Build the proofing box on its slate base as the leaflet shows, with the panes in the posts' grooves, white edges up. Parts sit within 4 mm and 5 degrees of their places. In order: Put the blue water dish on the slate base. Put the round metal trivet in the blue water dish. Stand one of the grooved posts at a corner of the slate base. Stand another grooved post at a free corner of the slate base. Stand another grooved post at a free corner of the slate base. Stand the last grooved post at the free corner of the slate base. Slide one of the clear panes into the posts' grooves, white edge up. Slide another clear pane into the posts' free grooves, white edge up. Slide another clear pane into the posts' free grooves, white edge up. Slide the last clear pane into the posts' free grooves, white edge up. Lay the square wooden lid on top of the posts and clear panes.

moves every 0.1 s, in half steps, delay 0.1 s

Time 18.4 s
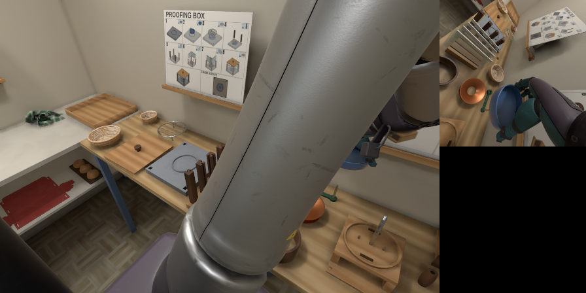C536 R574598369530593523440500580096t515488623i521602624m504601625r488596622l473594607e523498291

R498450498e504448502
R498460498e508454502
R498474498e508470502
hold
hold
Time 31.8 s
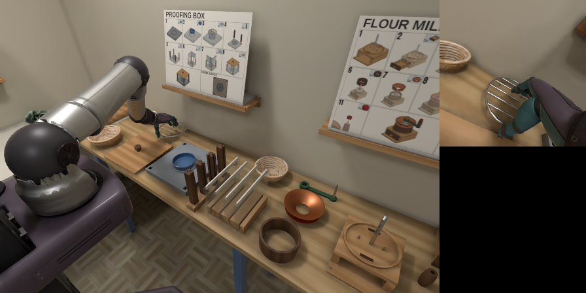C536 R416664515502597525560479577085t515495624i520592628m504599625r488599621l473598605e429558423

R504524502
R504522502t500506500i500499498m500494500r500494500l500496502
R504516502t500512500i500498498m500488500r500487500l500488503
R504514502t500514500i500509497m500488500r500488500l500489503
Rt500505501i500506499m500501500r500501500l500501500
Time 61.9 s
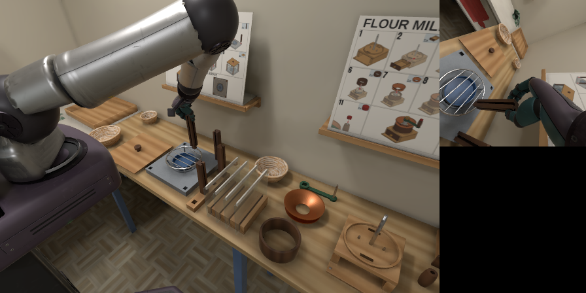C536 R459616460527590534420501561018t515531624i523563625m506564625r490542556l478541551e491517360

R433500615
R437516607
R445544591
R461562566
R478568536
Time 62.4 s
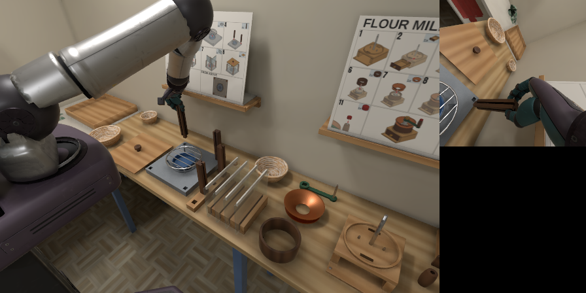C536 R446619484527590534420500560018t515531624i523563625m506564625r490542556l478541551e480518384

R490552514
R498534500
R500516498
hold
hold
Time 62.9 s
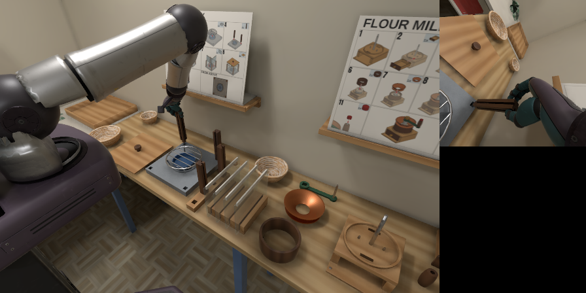C536 R443629489527590535420500560018t515531624i523563625m506564625r490542556l478541551e477526392

R500500496
hold
hold
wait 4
R502496496
hold
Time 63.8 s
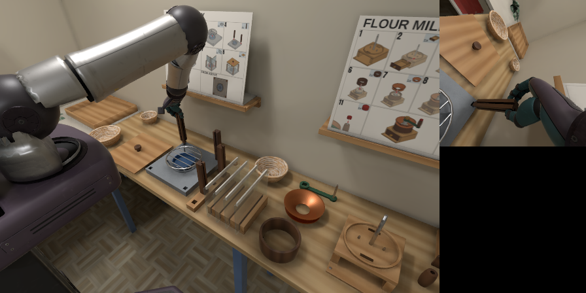C536 R443630489527590535420500560018t515531624i523563625m506564625r490542556l478541551e477526392

hold
hold
hold
R500504496
R500508494
R500514494
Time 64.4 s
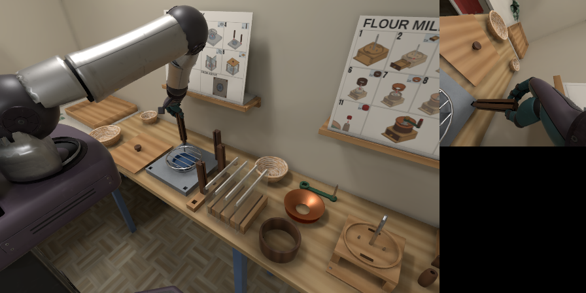C536 R444630489527590535420500560018t515531624i523563625m506564625r490542556l478541551e478526391

R500516494
R500514496
hold
Rt502530488r500501499l500501500
hold
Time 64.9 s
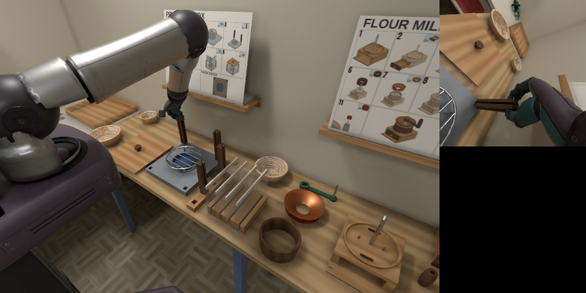C536 R444633488527590535420500560018t515531624i523563625m506564625r490542556l478541551e478528392

hold
R500504498
R500510500
R500514500498502500500
R500514500
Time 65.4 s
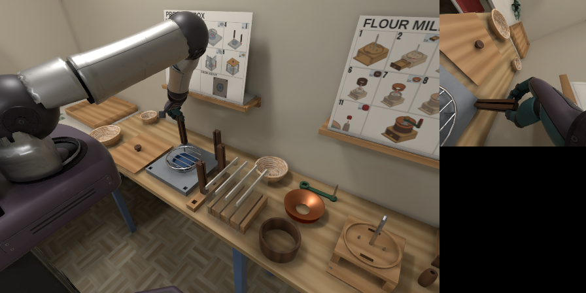C536 R444634488527590535420500561018t514531624i523563625m506564625r490543556l478542551e478529392

R498510500
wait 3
Rt502523492i499489496m500489496
Rt501508498i500496499m500496499
Rt500499500i500501500m500501500
Rt500497500i500503500m500503500
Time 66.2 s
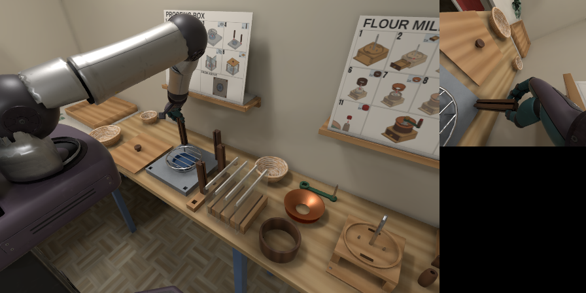C536 R444636489527590534421501561019t514530624i524563625m506564625r490543556l478542551e477530394

R500500496t500496500i500505500m500505500
Rt501495500i500506500m500506500r500498504l501498503
Ri500503500m500503500r500499504l501497505
Rt501498500r500498507l500499503
Rm500499500l500499505
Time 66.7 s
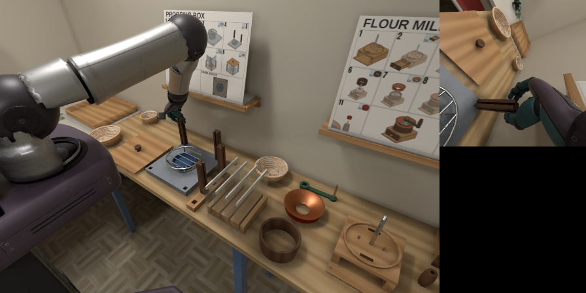C536 R444636489527590534421501561031t515524624i524570625m506571625r490541559l478540553e477530394

Rr500500503
Rr500500502l501499504
Rr500500502
Rr500500502
hold
Rr500500501
R500486498
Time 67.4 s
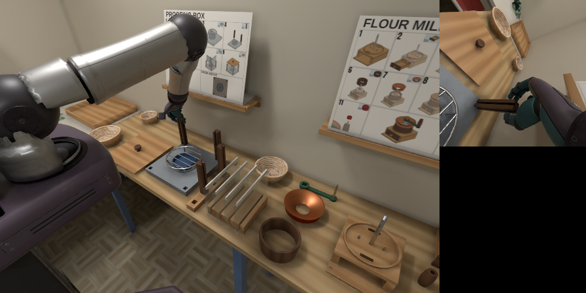C536 R444636489527590534421501561031t515523624i524570625m506570625r490541566l479539559e477530394

R500464498
R504440492500504498500t500499500i500502500m500502500
R514422480500512498500
R522432464498524498500i500501500
R533456450500536500500
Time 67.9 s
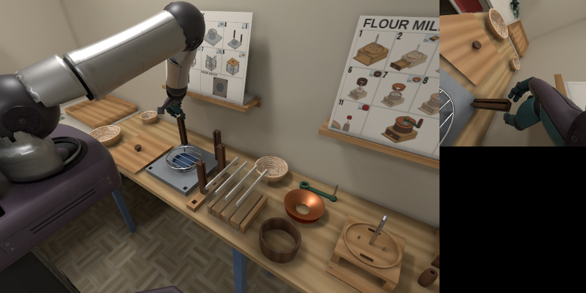C536 R444630488528590533422501562033t515523624i524571625m506571625r490540566l479539560e475522393

R541480442500546500500
R551490437502550500500
R555492439502552498500
R557494437500552498500
R555496437500552496500
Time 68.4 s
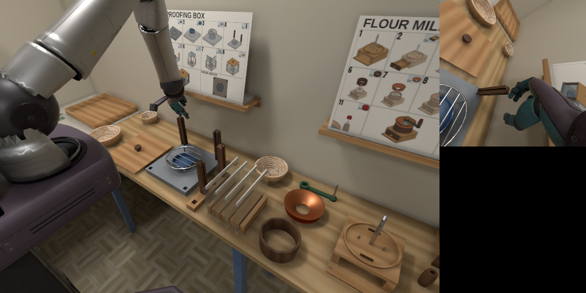C536 R453623477537590523444501583034t515523624i524571625m506572625r490540566l479539560e454498399

R553496435500552496500
R551496435500550496500
R551498435500550498500
R551500435500550498500
R553500435500550498500
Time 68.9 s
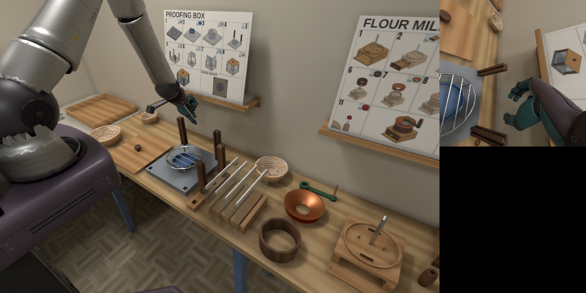C536 R463622465543589510474501597034t515523624i524571625m506572625r490540566l479539560e438492403

R551498437500550498500
R551498435500550498500
R551498435500552498500
R553498435500552498500
R553498437500550498500
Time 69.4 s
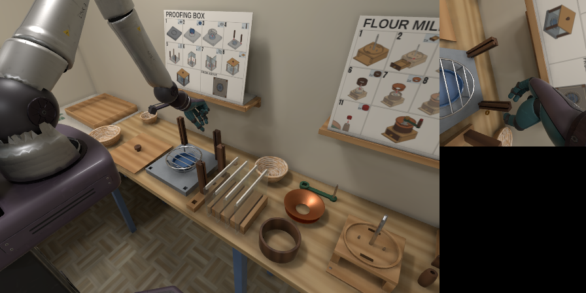C536 R474622451545589495510501599034t515523624i524571625m506572625r490540566l479539560e428491406

R553500435500550498500
R553500435500550498500
R551502435500550498500
R545510445500542498500
R534526460500532498500
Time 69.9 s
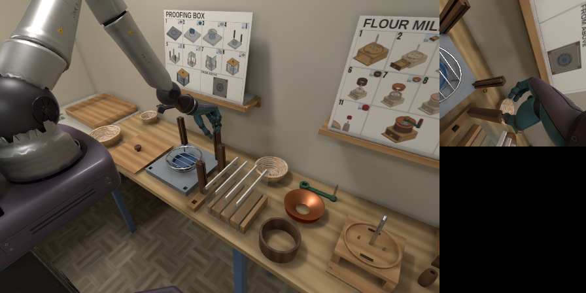C536 R486622437540589478548500588034t515523624i524571625m506572625r490540566l479539560e421494410

R522532474500520498500
R510526486
R504514492
R500506496
hold
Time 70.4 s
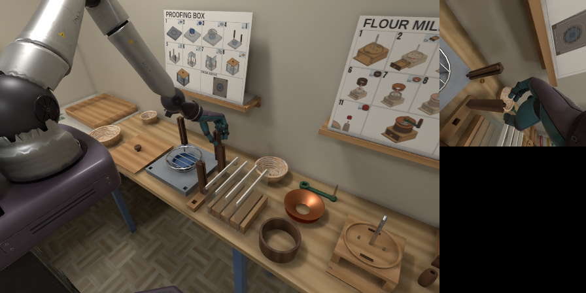C536 R490627431537588472561500579034t515523624i524571625m506572625r490540566l479539560e419501414

hold
hold
hold
R502508496t500504500i500499500m500499500
R500518496t501508499i500497500m500497499r500500498l500501498
R500530496t500503500i500499500m500499500r500499500l500501500
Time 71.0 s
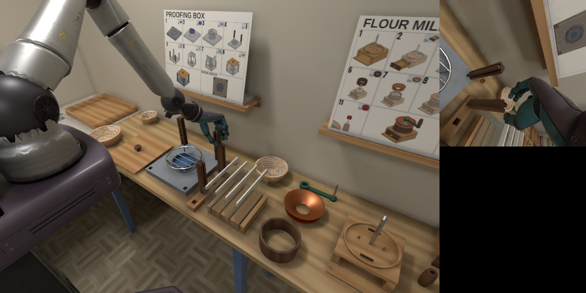C536 R490628431537588472561500579033t515523624i524571625m506571625r490540566l479539560e419501414

R500536496500498500500t500498500i500499500m500499500r500500501l500500501
R502538496r500500501
R502534496
R500524496
hold
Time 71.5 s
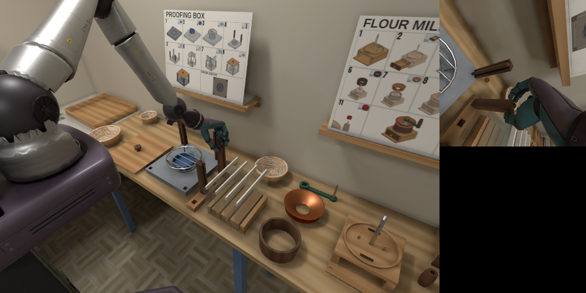C536 R490635431537588472560500580030t515525624i524569625m506570625r490540566l478539560e421507417

hold
Rt500505500i500496500m500496500
hold
Ri500496500m500496500
Rt500504500i500495500m500496500
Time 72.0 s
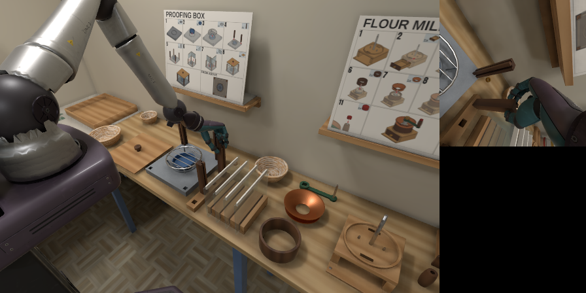C536 R490636431537588472560500580023t515528624i524566625m506566625r490540566l478539560e422508417

Rt500499500i500501500m500495500
Rt500505499i500498499m500498499
Rt501517495i499493498m500494497r500500498l501500498
Rt503529490i498487496m500490495r500500497
Rt503530488i498485495m499487494r500500497l501500497
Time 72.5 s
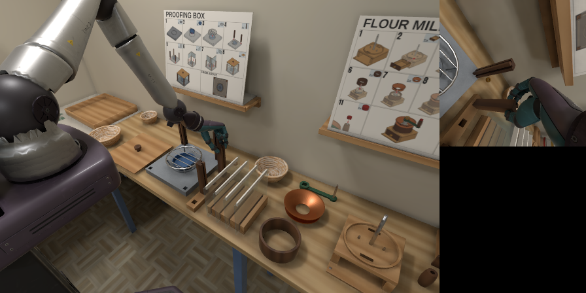C536 R490636431537588472560500580019t515530624i524564625m506564625r490540565l479539559e422508417

Ri498484495m499485494r500500497l501500497
Rt503529488r500500497
Rr500500497l500500498
Rr500500497l500500498
hold
Rr500501497l500501498
R502488498
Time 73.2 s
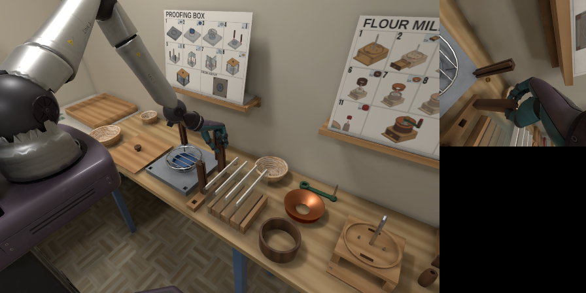C536 R490636431537588472560500580018t515531624i524564625m506564625r490540559l479539554e422508417

R502466498
R498446496500496500500r500501499l500501498
R490432490500488500500
R480438484500476500500
R470456478500464500500r499501499l500501500
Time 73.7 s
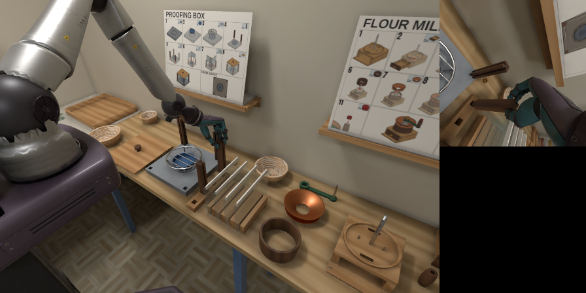C536 R490630431538588473558500581018t515531624i524564625m506564625r490541557l478541551e421502414

R464478476500456502500
R460490474500452502500
R458496474500450502500
R456496475502448502500
R456498475502448502500
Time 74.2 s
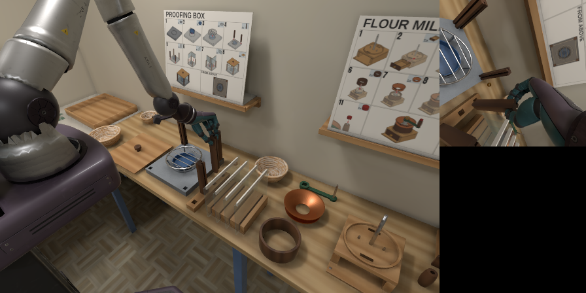C536 R483624427544588484532500595018t515531624i524564625m506564625r490542556l478542551e431492406

R458498474502448502500
R458498472500450500500
R460498472500450500500
R460498472500450500500
R460498472500450502500
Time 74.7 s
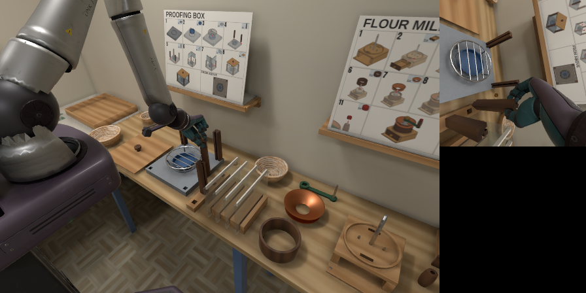C536 R474623423547588502496500600018t515531624i524564625m506564625r490542556l478542551e440490401

R460498472500450502500
R462498472500450502500
R462498472500450500500
R462498472500448500500
R460498472500448502500
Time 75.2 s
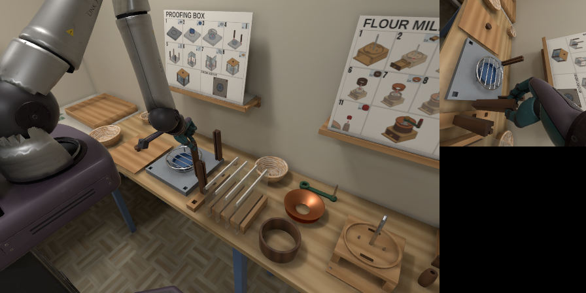C536 R465623419543588518461500592018t515531624i524564625m506564625r490542556l478542551e447489397

R462498474500448502500
R462502474500450502500
R464506474500450500500
R468516478500458500500
R476530482500468500500
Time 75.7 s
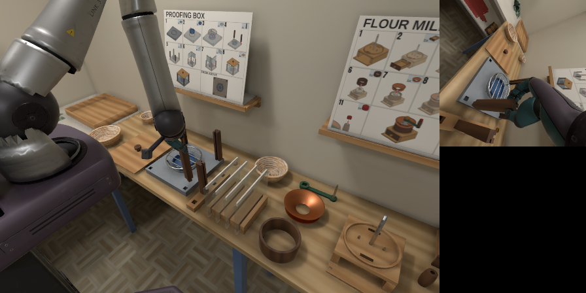C536 R457623414533589532430500572018t515531624i524564625m506564625r490542556l478542551e451490395

R484534488500480502500
R492528494
R498516498
hold
hold
